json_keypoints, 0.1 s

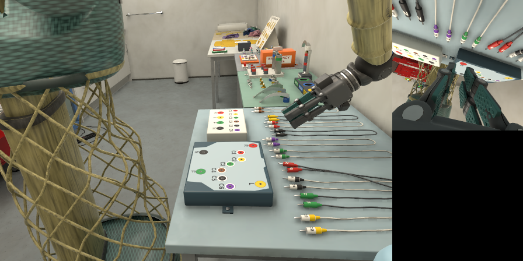R 640 -257 121, -80 17 -58, -20 -98 -1, 19. Base. Camera 290 -896 424, 10 90 -43, 99 -15 -7
{"arm": {"points": [735.9, -277.6, 190.5, 644.4, -238.2, 120.7, 636.5, -276.5, 120.4]}, "base": [0.0, 0.0, 0.000]}

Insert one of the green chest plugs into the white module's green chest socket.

{"arm": {"points": [743.3, -280.5, 142.6, 644.5, -237.1, 86.4, 635.6, -275.3, 86.3]}}
